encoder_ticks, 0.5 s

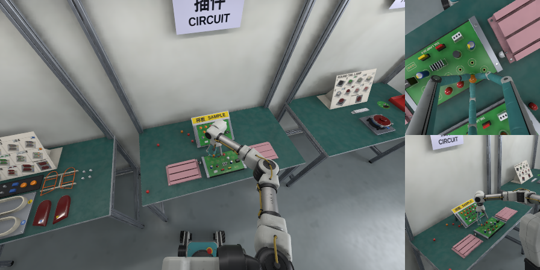R joints 75 19 -84 68 83 -87 3, 660 -83 810, -13 6 -99, 71 71 -5, 13, tips 0 -11 198, 11 7 199, -12 7 199. Torso joints 365. Base. Camera 78 -5 1881, 58 0 -81, 0 -100 0
2904,2266,1093,2821,2990,1056,2087,13,0,-11,198,11,7,199,-12,7,199,365,0,0,2048

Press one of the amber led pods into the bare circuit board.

2892,2253,1094,2787,2992,1064,2064,45,0,18,185,-30,-17,175,30,-17,174,365,0,0,2048
